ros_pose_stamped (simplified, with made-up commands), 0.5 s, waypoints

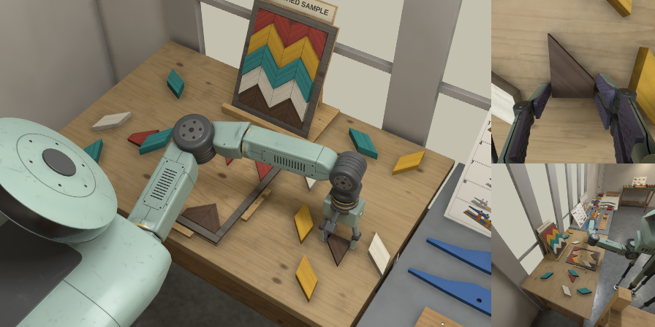R 662 -287 875, 0 0 -100, -6 100 0, 59. Base. Camera -202 -659 2177, 54 40 -74, 57 -82 -3
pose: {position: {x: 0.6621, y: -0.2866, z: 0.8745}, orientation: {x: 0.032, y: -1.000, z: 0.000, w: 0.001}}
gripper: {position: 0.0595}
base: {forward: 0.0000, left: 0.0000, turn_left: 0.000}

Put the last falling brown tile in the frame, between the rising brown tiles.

pose: {position: {x: 0.6620, y: -0.2876, z: 0.8745}, orientation: {x: 0.032, y: -1.000, z: 0.000, w: 0.001}}
gripper: {position: 0.0481}
base: {forward: 0.0001, left: 0.0001, turn_left: 0.000}
